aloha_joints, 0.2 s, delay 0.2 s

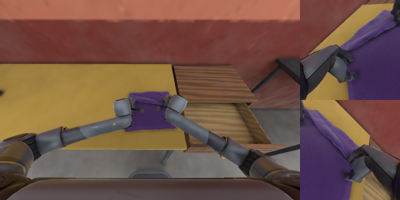R joints 16 36 -48 110 5 -70 57, 527 -109 208, 0 -1 -100, 100 6 0, 38, tips 17 20 123, 26 75 125, 6 76 124, -15 74 121. L joints 28 49 -65 114 8 -70 80, 511 114 207, 1 0 -100, -100 -4 -1, 39, tips 17 -20 123, 26 -75 124, 6 -75 124, -15 -74 121. Torso joints 686. Base. Head 0 53. Camera 124 0 822, 61 0 -80, 0 -100 0
[0.483, 0.853, -1.138, 1.995, 0.132, -1.223, 1.396, 0.40, 0.017, -0.020, 0.123, 0.026, -0.075, 0.124, 0.006, -0.075, 0.124, -0.015, -0.074, 0.121, 0.280, 0.620, -0.846, 1.915, 0.081, -1.222, 0.987, 0.40, 0.017, 0.020, 0.123, 0.026, 0.075, 0.125, 0.006, 0.076, 0.124, -0.015, 0.074, 0.121, 0.686, 0.000, 0.000, 0.000, -0.001, 0.920]

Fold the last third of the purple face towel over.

[0.482, 0.850, -1.140, 1.987, 0.133, -1.218, 1.396, 0.20, 0.017, -0.032, 0.122, 0.026, -0.067, 0.124, 0.006, -0.070, 0.123, -0.015, -0.067, 0.121, 0.279, 0.617, -0.849, 1.908, 0.082, -1.220, 0.987, 0.16, 0.017, 0.033, 0.121, 0.025, 0.064, 0.123, 0.006, 0.069, 0.123, -0.015, 0.066, 0.121, 0.686, 0.000, 0.000, 0.000, 0.000, 0.919]
